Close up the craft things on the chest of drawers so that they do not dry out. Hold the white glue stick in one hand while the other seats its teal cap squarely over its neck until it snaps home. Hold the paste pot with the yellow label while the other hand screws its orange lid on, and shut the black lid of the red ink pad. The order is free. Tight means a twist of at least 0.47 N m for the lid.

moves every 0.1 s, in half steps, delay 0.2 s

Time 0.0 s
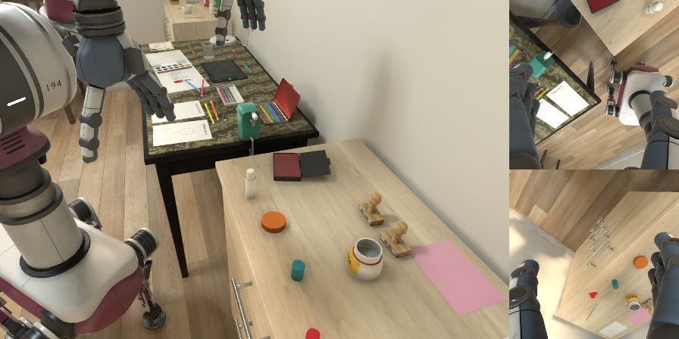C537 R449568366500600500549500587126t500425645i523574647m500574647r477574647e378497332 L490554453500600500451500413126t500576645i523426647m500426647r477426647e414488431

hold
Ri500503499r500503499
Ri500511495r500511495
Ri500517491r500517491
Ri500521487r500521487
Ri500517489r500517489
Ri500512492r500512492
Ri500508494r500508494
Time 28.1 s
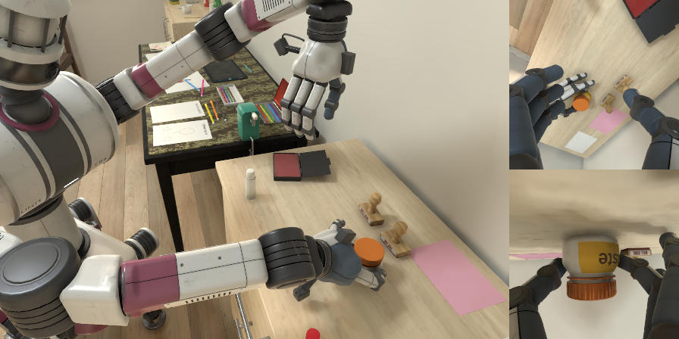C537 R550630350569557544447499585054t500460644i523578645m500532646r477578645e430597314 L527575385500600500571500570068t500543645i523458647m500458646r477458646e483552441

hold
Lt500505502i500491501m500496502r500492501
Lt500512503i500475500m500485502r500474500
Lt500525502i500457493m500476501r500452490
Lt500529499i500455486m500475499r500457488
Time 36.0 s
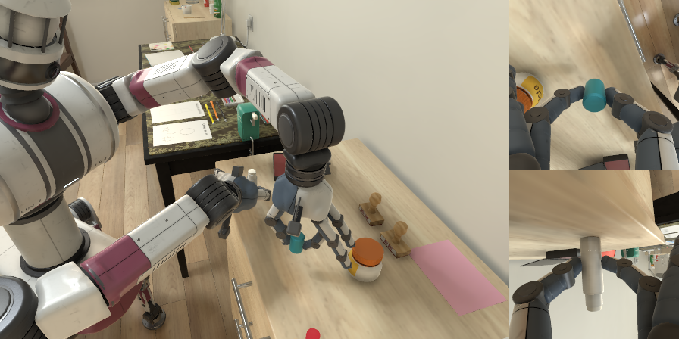C537 R496630401528555579406500533018t500479644i523590640m500514645r477588640e423598300 L517613350500600500404500529018t500519644i523411640m500484646r477411639e483563421

L476432564500440500500i500504502r500506503
L468464588500440500500e503458601
L462486601500442502500i500503502r500504502e507474619
L460496601500442502500e511496620
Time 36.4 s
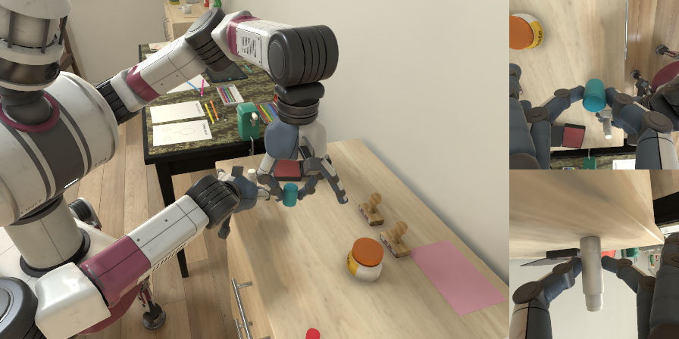C537 R496630401528555579406500533018t500479644i523584643m500514645r477582644e423599300 L513594360501600500401500486018t500519644i523416643m500484646r477418643e480551431

Rm500466481r500498501 L461500603502442502500e512514616
L461510603502444502500i500500499e511528612
L465532594500444502500e518550602
L468550586500444502500e513554591
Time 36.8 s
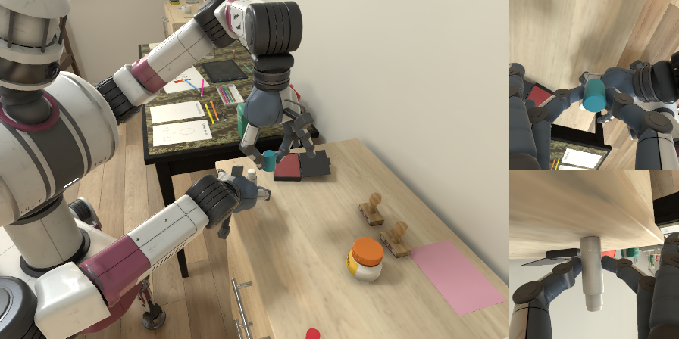C537 R496630401528555579406500533018t500479644i523584643m500514645r477581644e423598300 L505592381501600499416500446018t500519644i523419644m500484646r477422645e481549456

L476560568500452502500i500503501m500533482e506544572
L482558546502464502500
L488550525502480502500
L496544509
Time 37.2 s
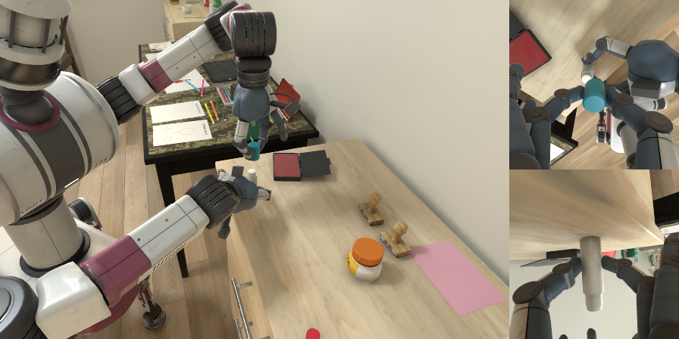C537 R496630401528555579406500533018t500479644i523584643m500514645r477580645e423598300 L499601399501600499443500418018t500519644i523419643m500484646r477422645e484558476

L502528502
hold
hold
hold
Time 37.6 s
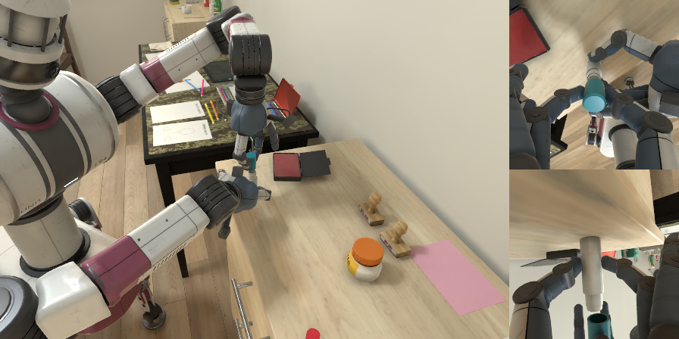C537 R496630401528555579406500533018t500479644i523584643m500514645r477580645e423598300 L497610403500600500451500413018t500519644i523422645m500484646r477422645e484561480

L504502497
L506504497
L504508499
L500512500
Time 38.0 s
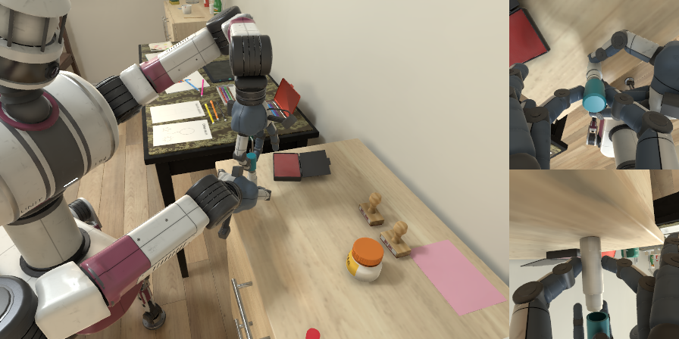C537 R496630401528555579406500533018t500479644i523584643m500514645r477580645e423598300 L498610403500600500451500413018t500519644i523422645m500484646r477422645e484561480

L500514500
L500514500
L500516500
L500520500
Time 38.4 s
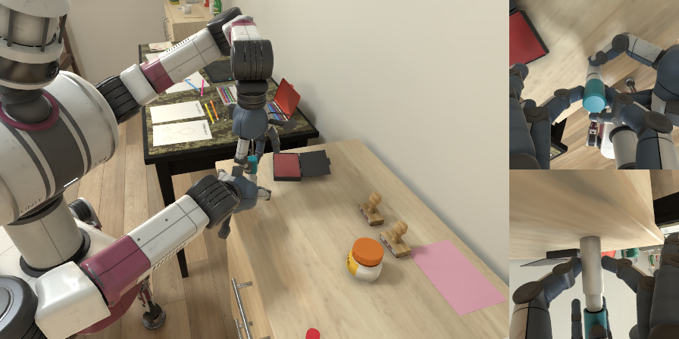C537 R496630401528555579406500533018t500479644i523584643m500514645r477580645e423598300 L498612402500600500451500413018t500519644i523422645m500484646r477422645e484562480

L500520502t500477490m500535482
Lt500476489m500535481
hold
hold
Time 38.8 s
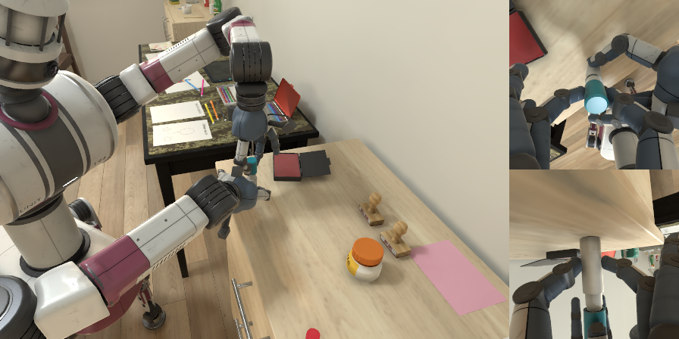C537 R496630401528555579406500533017t500479644i523584643m500514645r477580645e423598300 L498613402501600500451500413018t500520644i523422645m500485645r477422645e484562480

L502510502
L500504502
L500498502
L500492502e501504504
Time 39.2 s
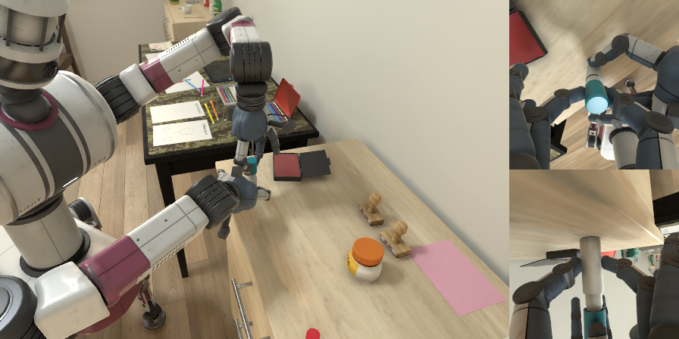C537 R496630401528555579406500533017t500479644i523584643m500514645r477580645e423599300 L498613402500600500451500413018t500520644i523422645m500485645r477422645e484562480

L500488500
L500484500
hold
L500496500
